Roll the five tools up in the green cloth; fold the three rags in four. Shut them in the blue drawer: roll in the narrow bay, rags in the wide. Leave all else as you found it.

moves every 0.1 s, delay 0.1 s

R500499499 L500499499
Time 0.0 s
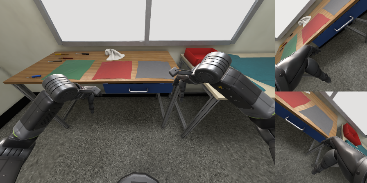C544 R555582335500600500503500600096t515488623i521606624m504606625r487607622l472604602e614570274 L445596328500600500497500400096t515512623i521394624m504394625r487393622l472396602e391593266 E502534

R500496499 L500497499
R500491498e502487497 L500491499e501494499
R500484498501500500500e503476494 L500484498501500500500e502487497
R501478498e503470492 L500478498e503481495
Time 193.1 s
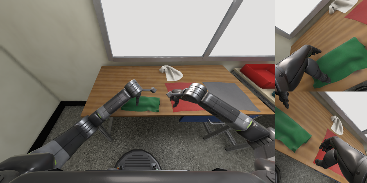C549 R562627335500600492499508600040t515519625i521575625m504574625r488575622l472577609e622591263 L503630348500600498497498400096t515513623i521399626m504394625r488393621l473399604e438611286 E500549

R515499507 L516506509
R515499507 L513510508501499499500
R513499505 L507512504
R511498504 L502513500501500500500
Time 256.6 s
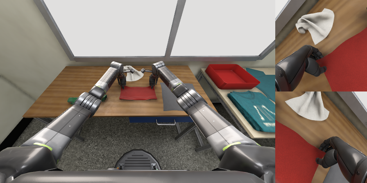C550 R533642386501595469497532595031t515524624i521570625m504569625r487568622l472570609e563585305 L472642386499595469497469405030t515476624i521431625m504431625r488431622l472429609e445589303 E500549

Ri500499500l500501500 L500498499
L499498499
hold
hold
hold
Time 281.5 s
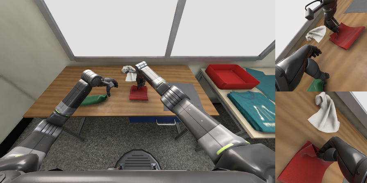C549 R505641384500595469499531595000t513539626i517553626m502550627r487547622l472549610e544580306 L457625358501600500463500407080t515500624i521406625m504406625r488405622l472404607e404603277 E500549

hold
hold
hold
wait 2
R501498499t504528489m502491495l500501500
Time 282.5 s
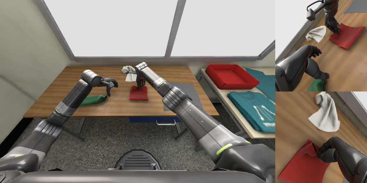C549 R505642383501595469499531595003t515539625i520557626m503557627r487558622l471560610e546581306 L457625358501600500463500407080t515500624i521406625m504406625r488405622l472404607e404603277 E500549

R500497500t500487500i501510499m501510499r501509499e499494503
Rt500495500i501504499m500505499l501504499e500494504
R502497500
Rt500501500r500501500
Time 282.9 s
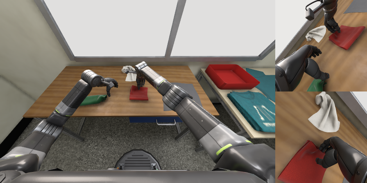C549 R505641383501595469499531595031t515524624i521569625m504569625r488569622l472570609e546580307 L457625358501600500463500407080t515500624i521406625m504406625r488405622l472404607e404603277 E500549

R501497500t500501500l500501500
hold
hold
hold
hold
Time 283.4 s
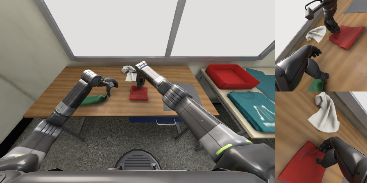C549 R505641384500595469499531595030t515524624i521569625m504570625r487570622l473572609e545579307 L457624358501600500463500407080t515500624i521406625m504406625r488405622l472404607e404603277 E500549

R501495500e500493503
R501491502e499489504
R502486504e498486504
R503483503e502487503
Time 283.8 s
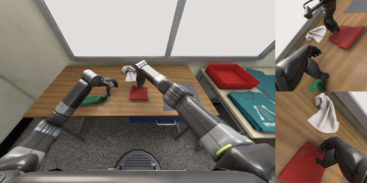C549 R505639384501595469499531595030t515524624i521569625m504570625r487570622l473572609e546577308 L457624358501600500463500407080t515500624i521406625m504406625r488405622l472404607e404603277 E500549

R510482498502500501500
R517483491503499501500
R522488485504499500500
R522490482505499500500
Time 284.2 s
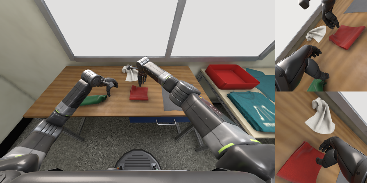C549 R509632384500596472499528596030t515524624i521569625m504570625r487570622l473572609e556576309 L457625358501600500463500407080t515500624i521406625m504406625r488405622l472404607e404603277 E500549

R523492481505499500500
R522491481504499501500
R522491482504500501500
R522492482505499500500
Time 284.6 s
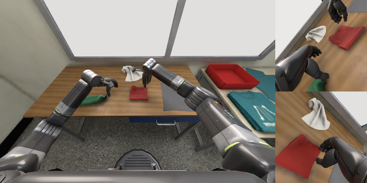C549 R518629377500598479497521598030t515524624i521569625m504570625r487570622l473572609e574581306 L457624358501600500463500407080t515500624i521406625m504406625r488405622l472404607e404603277 E500549

R522492482505499500500
R522492482504499500500e531501488
R519493485504499500500e526499489
R515494487503500500500e520500490
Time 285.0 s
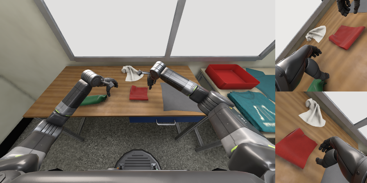C549 R527626370500599487496513599030t515524624i521569625m504570625r487570622l473572609e588583300 L457624358501600500463500407080t515500624i521406625m504406625r488405622l472404607e404603277 E500549

R511495490502500500500e515500492
R508496493
R504498496
R502499498500500500500
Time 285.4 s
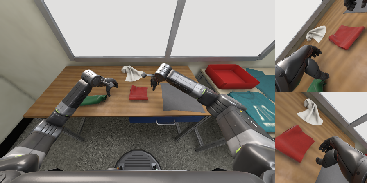C549 R532624366500600491496509599030t515524624i521569625m504570625r487570622l473572609e595583297 L457625359500600500463500407080t515500624i521406625m504406625r488405622l472404607e404603277 E500549

hold
hold
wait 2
R499499500
hold
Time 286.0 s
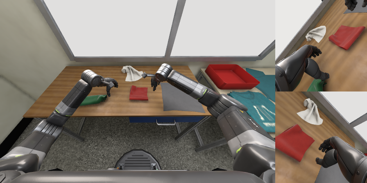C549 R532624366500600491496509599030t515524624i521569625m504570625r487570622l473572609e595583297 L457625359500600500463500407080t515500624i521406625m504406625r488405622l472404607e404603277 E500549

hold
hold
R501498495t500495500i500505500m500505500r500505500l500505500 L503499496500498500500t500494500i500507500m500505500r500505500l500502501
R502498489 L507498492499496500500t500488500i500512500m500511500r500510500l500507503
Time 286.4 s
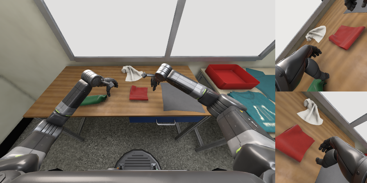C549 R532624366500600491496509599030t515524624i521569625m504570625r487570622l473572609e595583297 L457625358500600500463500407079t515500624i521406625m504406625r488405622l472404607e404603277 E500549

R503499483 L511498488498495501500t500488500i500513500m500512500r500511500l500509502
R503500479 L514498485498493501500t500488500i500513500m500512500r500511500l500511501
R503499473 L518499481498491501500t500499500i500501500m500501500l500509500
R503498469 L520498478498489501500t500494500i500503500m500501500r500507500l500507500
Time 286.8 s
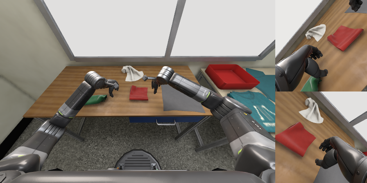C549 R533624359500600491496509600039t515520624i521574625m504575625r487575622l473577609e598584294 L462624353500600497472497404050t515486624i521422625m504420626r488419622l472416609e406605277 E500549

R504499467500500500500 L521498477497488501500t500501500i500502500m500503500r500502500l500502500
R504499468 L521499477497489501500t500496500i500505500m500505500r500504500l500503500
R503499472 L519499480498490501500t500496500m500505500
R503499477500500500500e511499492 L515498484498492500500t500493500i500503500m500501500
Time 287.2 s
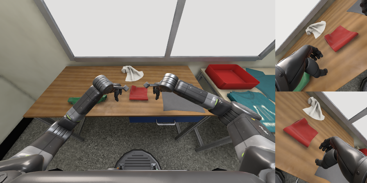C549 R535624344500600492496508600040t515520624i521574625m504575625r487575622l473577609e605587288 L471624343499600493490493401044t515483624i521425625m504424626r488425622l472422609e414609278 E500549

R501499482 L511498488498494500500t501485498i500507499m500503499l500501500
R501499487 L507499491498496501500t500499500i500501500m500501500
R500499493 L503499495499498501500t500504500i500498500
L501499498500499500500
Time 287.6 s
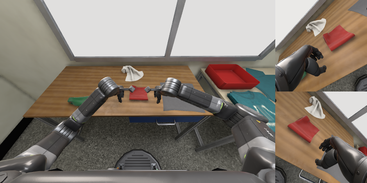C549 R535624339500600492496508600040t515520624i521574625m504575625r487575622l473577609e608586286 L475624339499600491497491400036t515478624i521427625m504425625r488425622l472423609e417611279 E500549

Lt500503500
hold
R500499499
hold
L499499499
L499499498
L499499498
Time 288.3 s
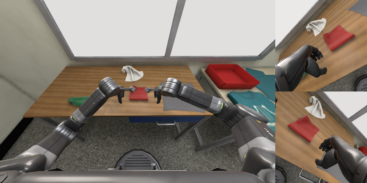C549 R535624339500600491496509600040t515520624i521574625m504575625r487575622l473577609e608586286 L475624339500600491497491400040t515480624i521425625m504425625r488425622l472423609e418611279 E500549

hold
hold
hold
B500495500
B500486500
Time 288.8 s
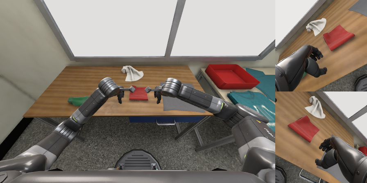C549 R535624339500600491496509600040t515520624i521574625m504575625r487575622l473577609e608586286 L475624339500600491497491400040t515480624i521425625m504425625r488425622l472423609e417611279 E500549

B500476500
B500467501
B500458501
B500451501
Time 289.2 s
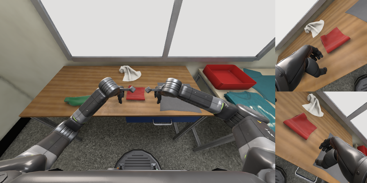C549 R536624339501600492496509600040t515520624i521574625m504575625r487575622l473577609e610586286 L476624339500600491497491400040t515480624i521425625m504425625r488425622l472423609e419611279 E500549

B501447500
B501442501
B500439501
B500438501
